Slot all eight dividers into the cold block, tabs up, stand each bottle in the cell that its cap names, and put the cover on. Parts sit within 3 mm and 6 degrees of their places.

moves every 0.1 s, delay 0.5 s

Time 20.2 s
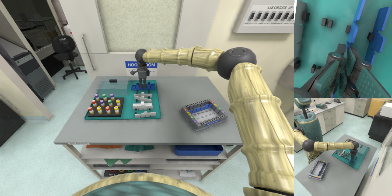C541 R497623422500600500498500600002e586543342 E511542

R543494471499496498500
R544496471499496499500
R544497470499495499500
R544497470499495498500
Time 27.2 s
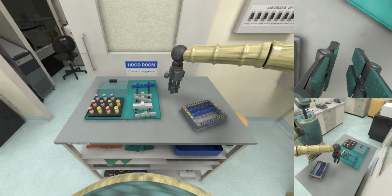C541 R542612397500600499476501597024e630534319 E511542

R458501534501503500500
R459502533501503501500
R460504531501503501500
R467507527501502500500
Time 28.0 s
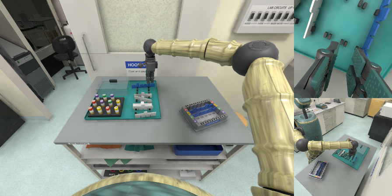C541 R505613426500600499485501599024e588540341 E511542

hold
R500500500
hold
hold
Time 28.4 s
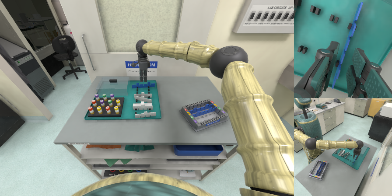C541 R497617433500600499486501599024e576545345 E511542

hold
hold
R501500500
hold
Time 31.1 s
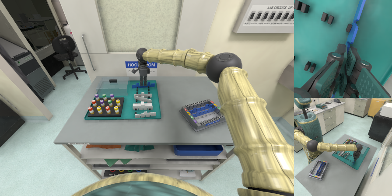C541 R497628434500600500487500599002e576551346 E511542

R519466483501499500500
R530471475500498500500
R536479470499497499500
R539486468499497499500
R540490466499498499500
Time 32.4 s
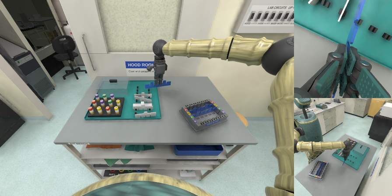C541 R528609407502600502480499598002e618532326 E511542

R541496465499497498500
R541496466499498498500
R541496466499498499500
R541496466500497499500e536507460
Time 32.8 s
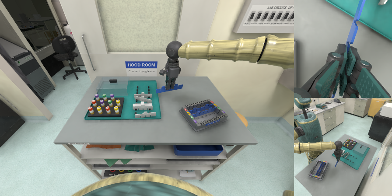C541 R546607392504600503477498597002e637529312 E511542

R541498465500497498500e534509459
R541500466499498498500e532510458
R538503468499498498500
R535506470499498499500
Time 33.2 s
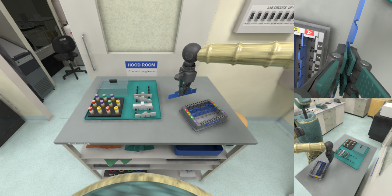C541 R564605377505600503473499596002e653529296 E511542

R528510476499498499500
R520513483
R510513491
R504510497
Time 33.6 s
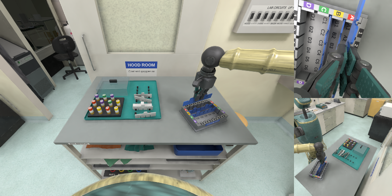C541 R581605362507600503469499595002e667534278 E511542

R501504499500499499500
hold
R499500500500500500500
R499500500
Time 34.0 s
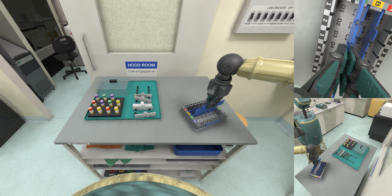C541 R592609352507600503467500594002e673539267 E511542

hold
hold
hold
R499499500
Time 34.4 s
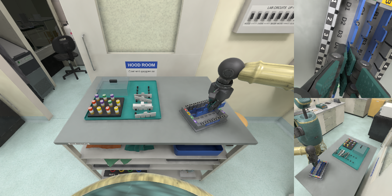C541 R593611352508600503466500594002e674539267 E511542

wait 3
R499508500
R498517500
R497517500
R497513499
R498512499500500501500
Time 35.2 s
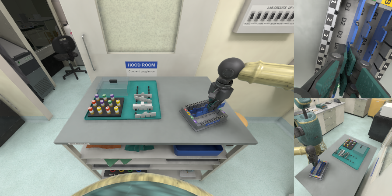C541 R593611352508600503466500594002e673539267 E511542

R499513500499500503500
R500514500498500505500e504514499
R501514500498500505500
R501513500499500504500
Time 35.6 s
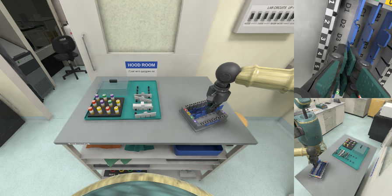C541 R592617352508600503466500594002e673541269 E511542

R500509500499500502500
R499505500
hold
R500500500
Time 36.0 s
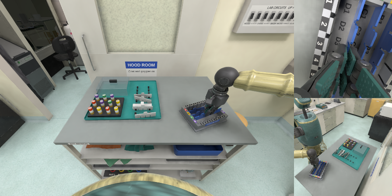C541 R592623352503600501466500594002e675546268 E511542

hold
R500500500500500500518
hold
hold
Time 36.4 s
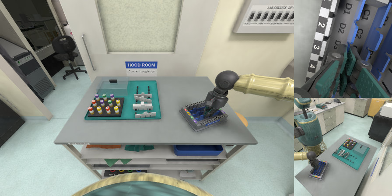C541 R593627352500600499466501594002e675547268 E511542

hold
R499498500
R499491500
R498483500
R491475500
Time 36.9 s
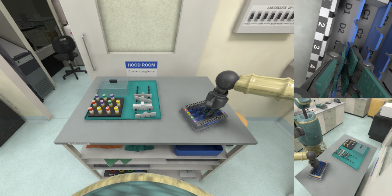C541 R593627352500600499466501594025e675547268 E511542

R480471501500501500500
R465477502500502500500
R453487503500503500500
R447494503500503500500e475484537
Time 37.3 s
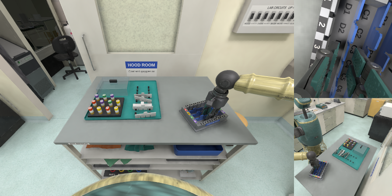C541 R593624352500600499466501594024e675546268 E511542

R447496502500503500500e473487538
R447498502500503500500e471487538
R446499502500503500500
R447499503500503501500
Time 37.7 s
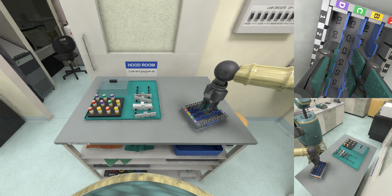C541 R581614353500600500468500595024e669538276 E511542

R447499503500503501500
R448500502500503501500
R447500503501503501500
R447500503501503500500e460493532
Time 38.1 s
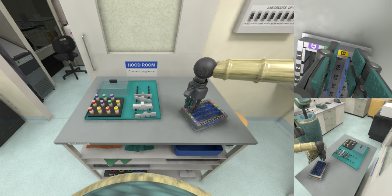C541 R558612354501600499473501596024e655531293 E511542

R448501502500503500500
R450504503500502501500
R454505502500502501500
R463507501500502501500
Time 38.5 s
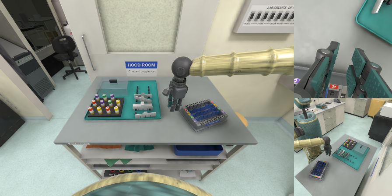C541 R535612355500600499478501597024e638525308 E511542

R473509501500502501500
R484509501
R493508501
R498504500501500500500
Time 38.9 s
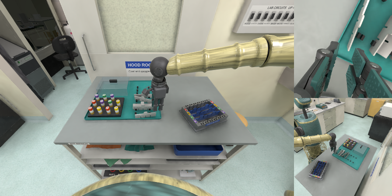C541 R513613356500600500481500598024e620523321 E511542

hold
hold
hold
hold
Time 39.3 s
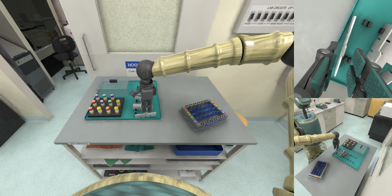C541 R502617357500600499484501599024e612524326 E511542

R500500500
hold
R501501500
hold
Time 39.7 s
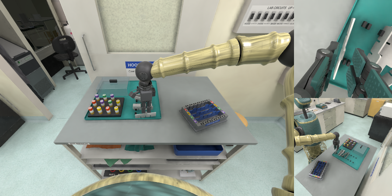C541 R502617357500600500484500599024e612524326 E511542

R500500500
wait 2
R498506500500501500500
R497513499
R498518499500501500500
R499519499
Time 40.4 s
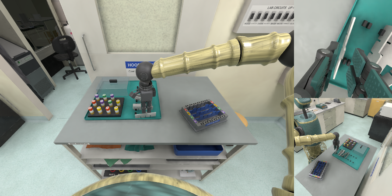C541 R502618357500600500484500599024e612524326 E511542

R500516500
R500510500
R500504500
hold
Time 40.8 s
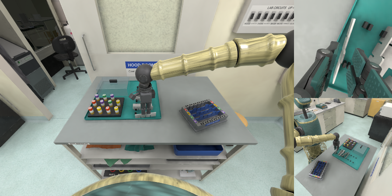C541 R502623357500600500485500599024e611526327 E511542

hold
R499500500500500500476
hold
hold
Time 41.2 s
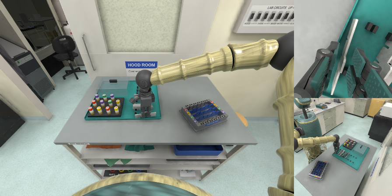C541 R502628357500600500485500599024e611529329 E511542

hold
hold
hold
hold
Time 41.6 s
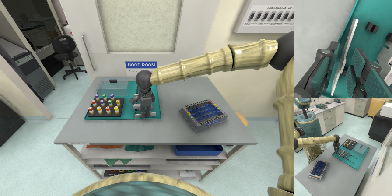C541 R501628357500600500485500599010e611529329 E511542

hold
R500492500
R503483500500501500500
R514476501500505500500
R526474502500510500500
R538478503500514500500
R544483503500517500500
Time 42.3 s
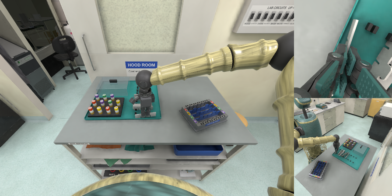C541 R502627357500600500485500599002e611528328 E511542

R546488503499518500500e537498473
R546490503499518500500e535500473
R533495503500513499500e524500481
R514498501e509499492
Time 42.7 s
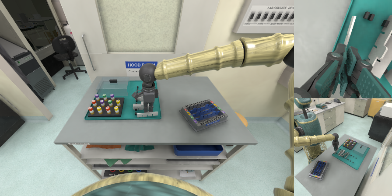C541 R510617357500600501496499600002e621522320 E511542

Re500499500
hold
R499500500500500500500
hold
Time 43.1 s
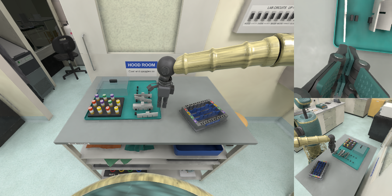C541 R529612359499600500522500598000e635522309 E511542

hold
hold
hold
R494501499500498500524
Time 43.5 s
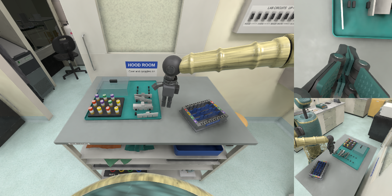C541 R531612359500600500524500597000e635522309 E511542

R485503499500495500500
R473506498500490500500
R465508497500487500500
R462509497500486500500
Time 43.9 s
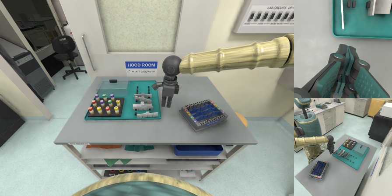C541 R531612359500600500524500597000e635522309 E511542

R463508497500486500500
R469506497500489500500
R475505497500491500500
R484504498500494500500
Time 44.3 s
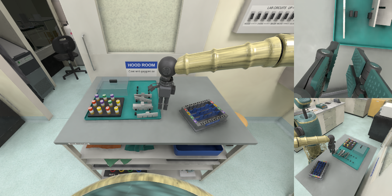C541 R523614358500600500513500599024e627522315 E511542

R490502499500496501500
hold
R499500500
hold
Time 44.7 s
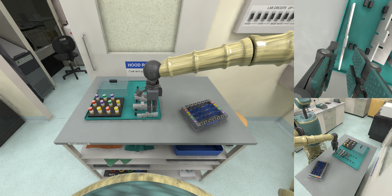C541 R508617357500600500495500600024e616523323 E511542

hold
R501506500
R501513501
R501518501
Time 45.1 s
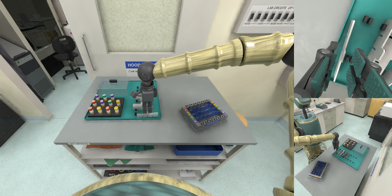C541 R504618357500600500490500599024e614524325 E511542

R500519500
R500515499
R500509500
R500504500
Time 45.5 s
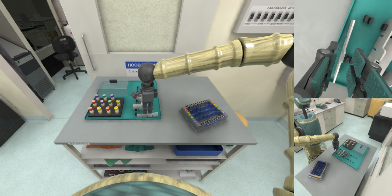C541 R504621357500600500490500599024e614525326 E511542

hold
hold
R500499500500500500476
hold
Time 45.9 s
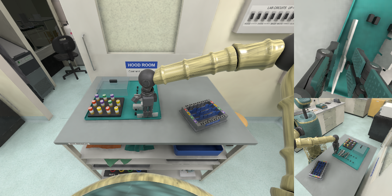C541 R505627357500600500490500599024e613528327 E511542

hold
hold
hold
hold
R500492500
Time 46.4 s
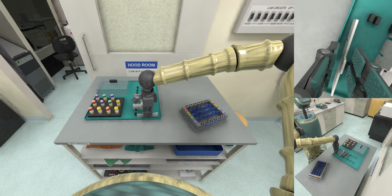C541 R505628357500600500490500599016e613529327 E511542

R503483500500502500500
R515475501500507500500
R530473502500511500500e527489479
R542477503500515500500e535492474
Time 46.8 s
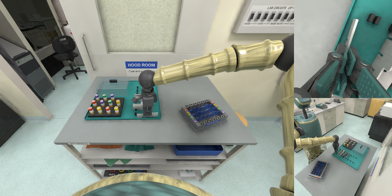C541 R505628357500600500490500599002e613529327 E511542

R547484503500518499500e536494472
R548488504499519499500e536495470
R549489504499519499500e535496469
R549492504500519500500
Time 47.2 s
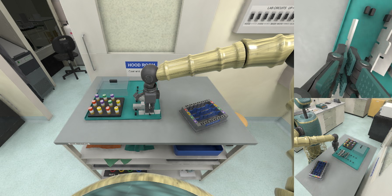C541 R512618358500600500499500600002e621524321 E511542

R549493504500519500500
R549494504500519499500
R548493504500518499500
R548494503500518499500
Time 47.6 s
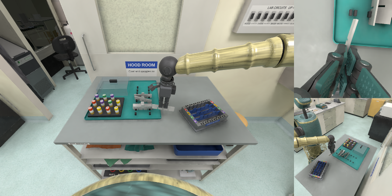C541 R533612359500600500527500596002e637522308 E511542

R548493504500519499500
R548494504500519499500
R549494504500519499500e523508471
R549495504500519500500
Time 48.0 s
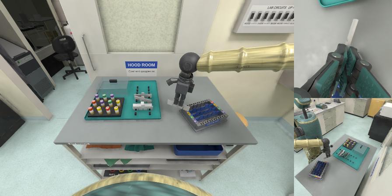C541 R554609361499600500553500585002e650522294 E511542

R548498504500518500500
R546500504500517499500
R542502504500517499500
R534507503500514499500
